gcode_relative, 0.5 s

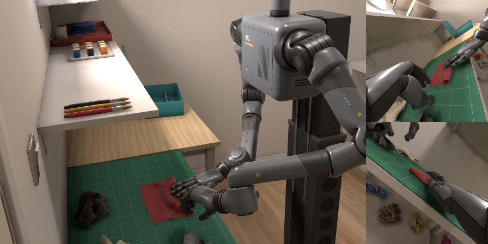R 355 -5 744, 40 0 -92, 92 1 40, 28, tips 58 103 74, 33 143 96, 6 152 103, -22 145 96. L 423 196 854, 23 -41 -88, -44 76 -47, 30, tips 17 -24 124, 26 -70 125, 6 -70 124, -15 -70 121. Base. Camera 732 1206 1581, -25 -89 -38, -95 29 -6

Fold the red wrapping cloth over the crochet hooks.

T1 G91 G1 X8.3 Y-0.3 Z0.4 A0.0 B0.0 C0.0 S27.1
T1 M100 (middle) 0.0 -0.3 -0.8
T1 M100 (ring) 0.1 -1.0 0.3
T2 G91 G1 X0.0 Y0.0 Z0.0 A0.0 B0.0 C0.0 S29.8
